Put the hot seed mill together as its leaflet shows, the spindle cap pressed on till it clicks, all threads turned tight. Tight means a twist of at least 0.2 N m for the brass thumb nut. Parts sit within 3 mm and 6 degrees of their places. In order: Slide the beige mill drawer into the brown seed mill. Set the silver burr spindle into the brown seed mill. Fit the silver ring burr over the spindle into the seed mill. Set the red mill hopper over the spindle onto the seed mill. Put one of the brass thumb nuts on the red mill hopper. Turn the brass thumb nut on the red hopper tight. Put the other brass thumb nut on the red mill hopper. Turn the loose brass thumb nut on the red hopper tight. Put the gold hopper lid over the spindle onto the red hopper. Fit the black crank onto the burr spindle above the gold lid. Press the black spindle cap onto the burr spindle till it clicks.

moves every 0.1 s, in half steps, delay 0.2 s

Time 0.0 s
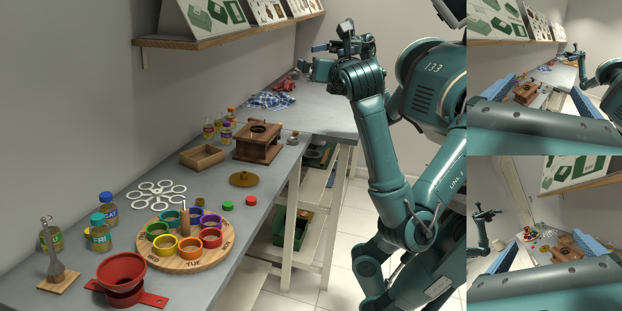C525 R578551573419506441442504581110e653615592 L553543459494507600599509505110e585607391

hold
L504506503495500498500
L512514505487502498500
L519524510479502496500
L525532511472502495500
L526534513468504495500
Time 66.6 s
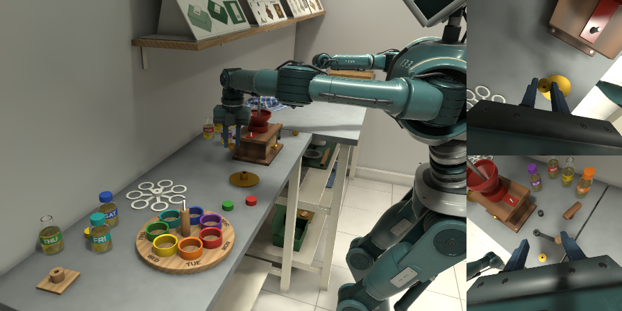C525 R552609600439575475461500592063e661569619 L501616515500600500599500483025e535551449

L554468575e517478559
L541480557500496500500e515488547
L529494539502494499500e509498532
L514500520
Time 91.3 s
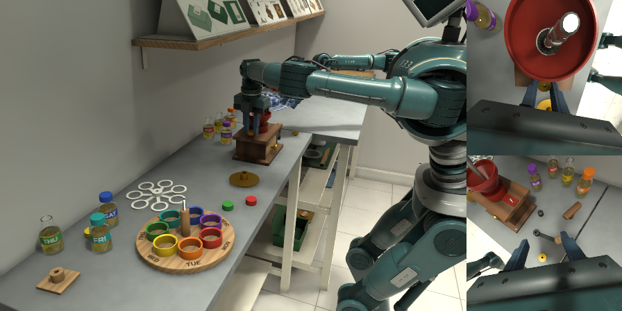C525 R552609600439575475461500592063e661569619 L514615534502600504575501434024e538553461

L502500499502564503500
hold
hold
hold
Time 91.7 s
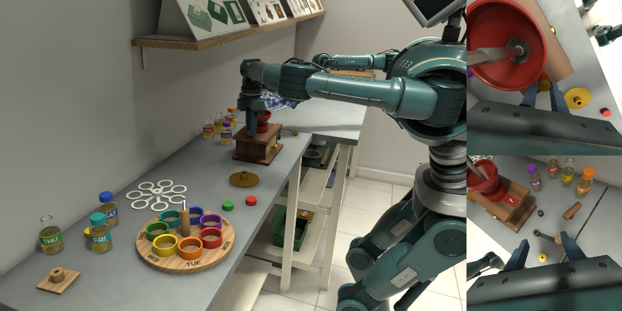C525 R552609600439575475461500592063e661569619 L514615534502600504535503406024e538553461

L502500499501454497510
L502500499500406496506
L500500500500390496500
L498500501499390494500
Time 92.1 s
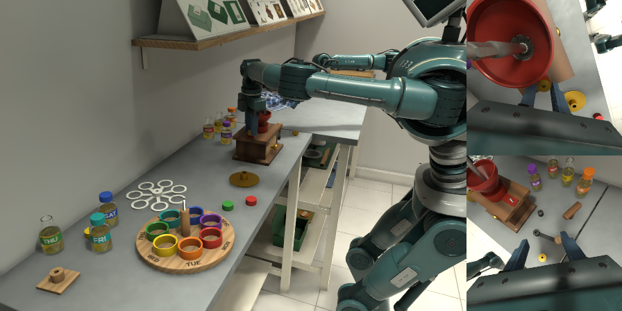C525 R552609600439575475461500592063e661569619 L515615534502600504564502423034e538553460

L500500500499390494500e500488504
L500500500497390495500
L500500500497390495500
L500500500498398497500
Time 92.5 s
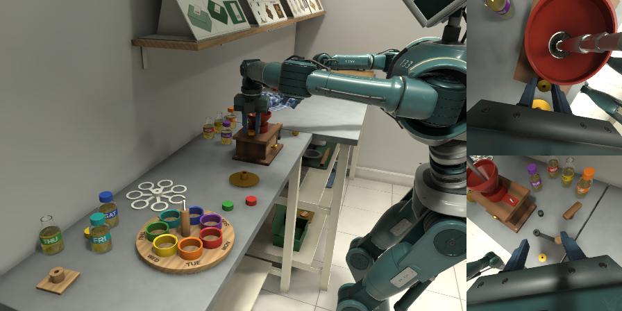C525 R552609600439575475461500592063e661569619 L514615534502600504600498496030e538551461

L500500500499438498500
L500500500500486500489
L500500500501542502500
L500500500502588503500
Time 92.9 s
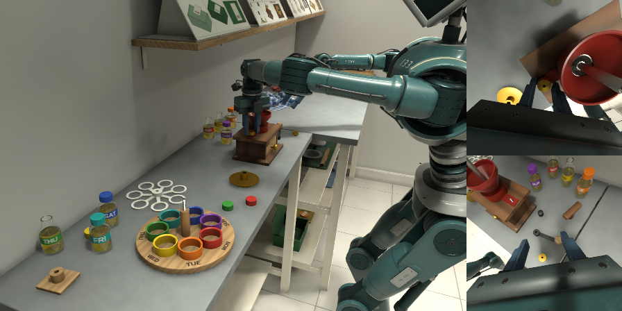C525 R552609600439575475461500592063e661569619 L514615534501600504591497542027e538550461

L500500500502606503500
L500500500501610506500
L500500500502610508494
L500500500503610505500
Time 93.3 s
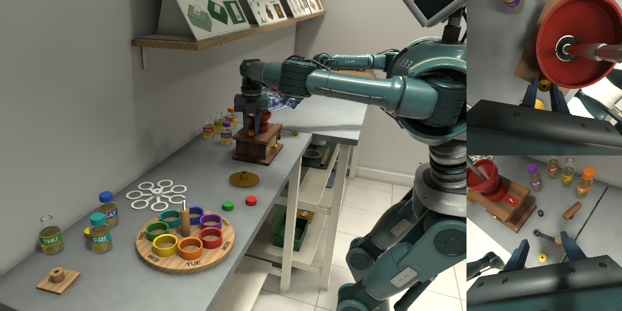C525 R552609600439575475461500592063e661569619 L514615534502600504595499470025e538552461

L500500500503610505500
L500500500503602505500
L500500500503564505500
L500500500501516502510
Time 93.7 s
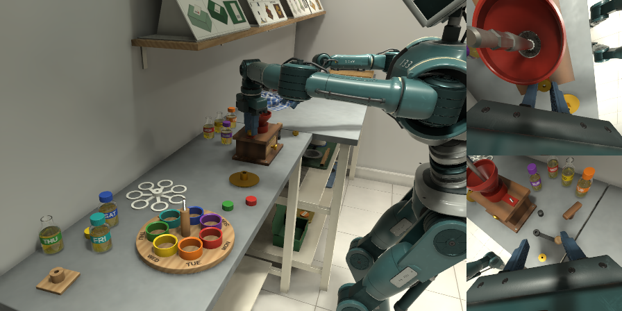C525 R552609600439575475461500592063e661569619 L514616534503600504544502410024e538554461

L502500499502458499506
L500500500501412497500e499488498
L498500501500392496500
L501500502499390494500
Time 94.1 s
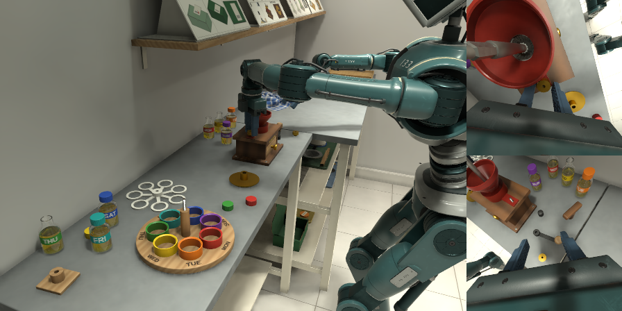C525 R552609600439575475461500592063e661569619 L514616534502600505564502423030e538553460

L500500500499390494500
L500498500497390495500
L500498500497392495500
L500500500499398494500
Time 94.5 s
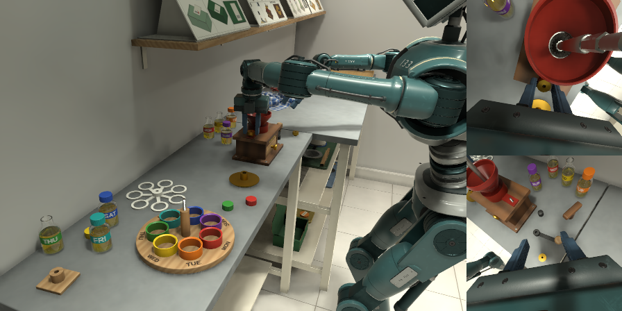C525 R552609600439575475461500592063e661569619 L514615534502600504600498496030e538551461

L500502500501436497500
L500500500500486500489
L500500500499544503500
L500500500500588504500
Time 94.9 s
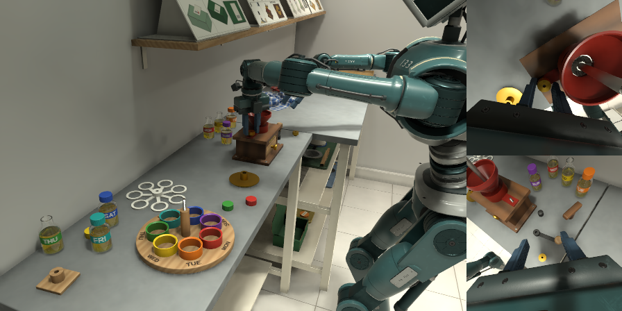C525 R552609600439575475461500592063e661569619 L514615534502600505591496542029e538551461

L500502500503606505500
L500502500503610505500
L500500500501610506494
L500500500501610506500
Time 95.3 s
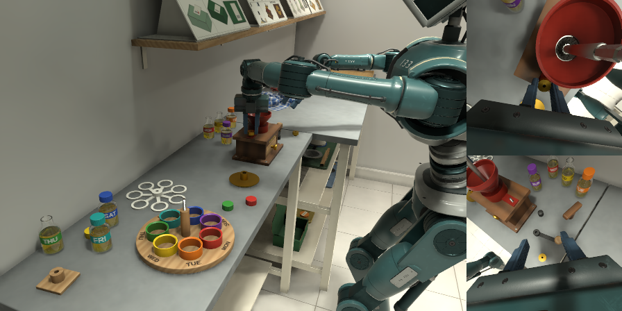C525 R552609600439575475461500592063e661569619 L514615534502600505595500470025e538552460

L500500500501610506500
L500500500503602505500
L500500500502562503500
L500500500501514502510
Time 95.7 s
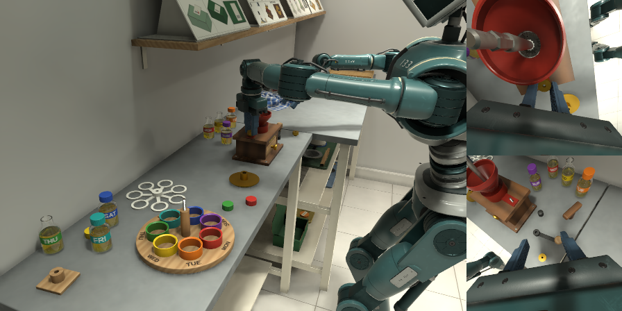C525 R552609600439575475461500592063e661569619 L514615534502600504544502410024e538554461

L500500500502458499506e500488496
L500500500501412497500
L500500500498394497500
L500500500497392495500
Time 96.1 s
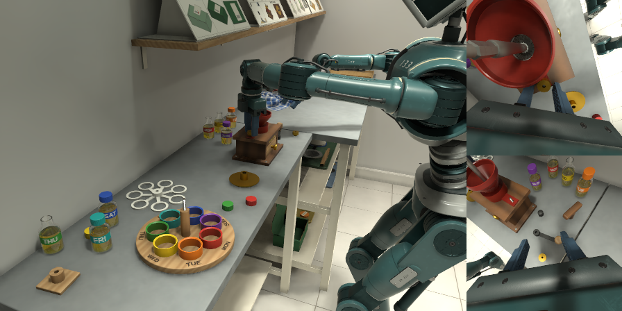C525 R552609600439575475461500592063e661569619 L514616534502600505564502424030e538552461

L500500500499390494500
L500500500500390496500
L500500500499390494500
L500500500499398494500
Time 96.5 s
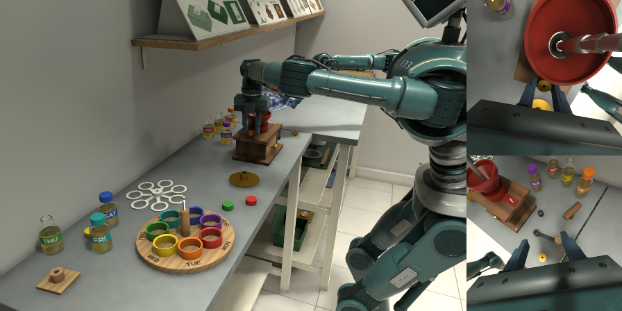C525 R552609600439575475461500592063e661569619 L514616534502600505600499496030e538551461

L500500500498436497500
L501500502500486500489
L501500502501544502500
L500500500500588504500
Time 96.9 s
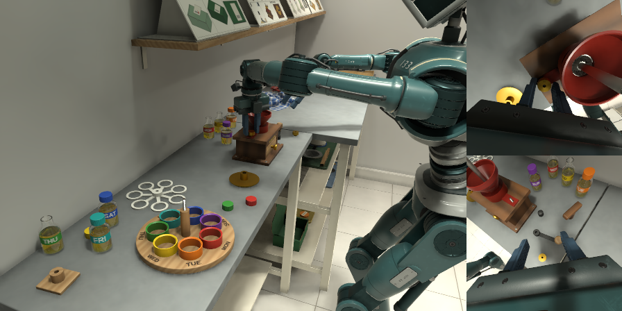C525 R552609600439575475461500592063e661569619 L515616534502600505591496542029e538551461

L500500500501606506500
L500500500503610505500
L500500500503610505494
L500500500503610505500
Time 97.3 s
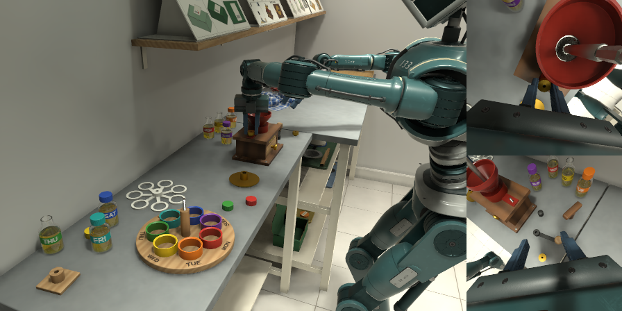C525 R552609600439575475461500592063e661569619 L514616534502600504595499470025e538552461

L500500500504610507500
L500500500504602507500
L500500500503564505500
L500500500501514502510
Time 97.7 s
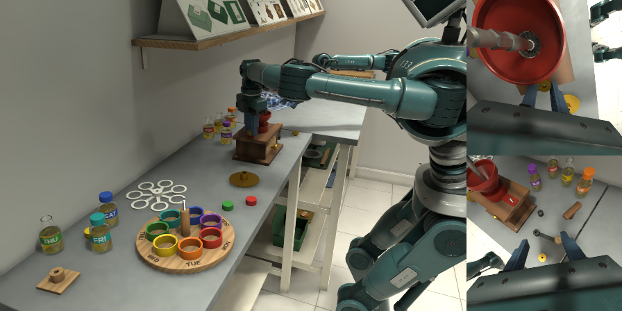C525 R552609600439575475461500592063e661569619 L514616534502600504544503410024e538554461

L500500500499458498506e502488499
L500500500498412497500
L500500500500394496500
L500500500500390496500
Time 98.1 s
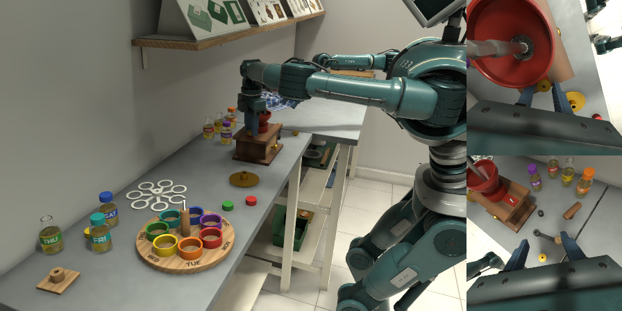C525 R552609600439575475461500592063e661569619 L514616534502600504564502423030e538552461

L500498500497390495500
L501498502497390495500
L500500500500390496500
L500500500500398496500
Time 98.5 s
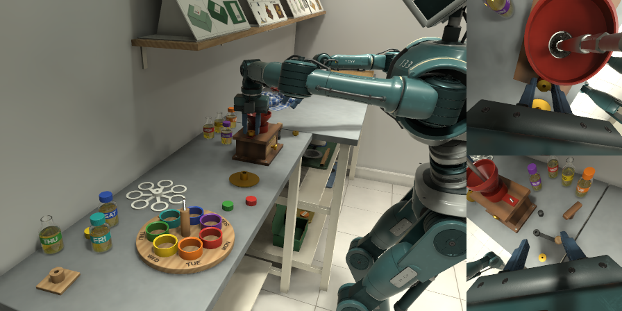C525 R552609600439575475461500592063e661569619 L515616534502600504600498496030e538551461

L500500500498438497500
L500500500499478498500
hold
hold
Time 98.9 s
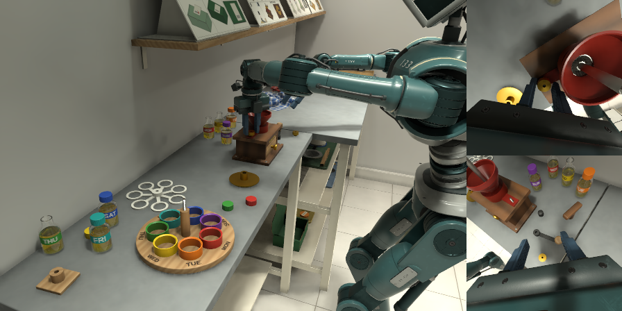C525 R552609600439575475461500592063e661569619 L514616534502600504590496544030e538551461

L500500500501548502489
L500500500500594504500
L500502500501608506500
L500502500503608505500
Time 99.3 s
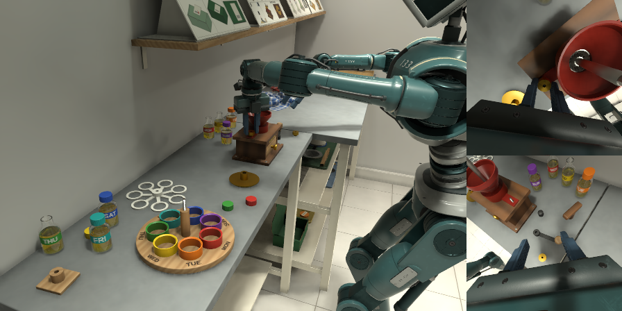C525 R552609600439575475461500592063e661569619 L514615534502600504599498511025e538551461

L500502500503610505494
L500500500503610505500
L501500502501610506500
L501500502501602506500
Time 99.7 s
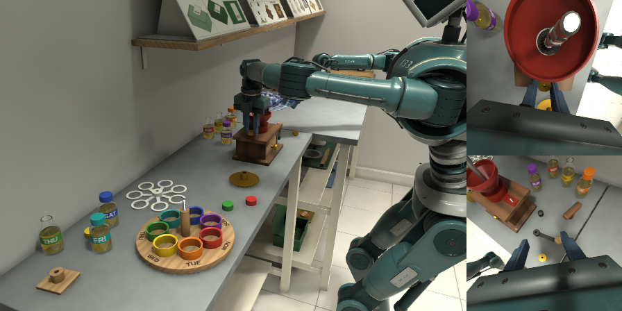C525 R552609600439575475461500592063e661569619 L514616534503600504575501434024e538553461

L500500500503564505500
L502500499503516501510
L502500499501458497506e500492496
L500500500500412496500
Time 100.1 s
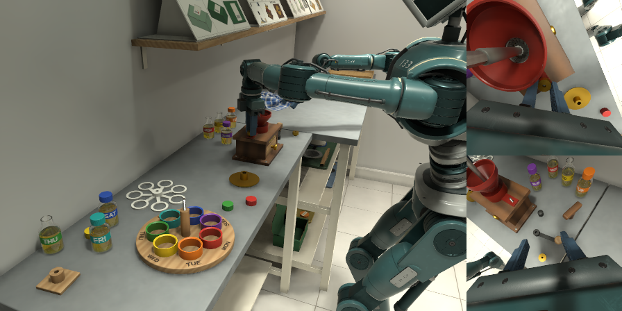C525 R552609600439575475461500592063e661569619 L514616534502600504536503407025e538554461

L498500501500392496500
L501500502500390496500
L500500500497390495500
L500500500497390495500
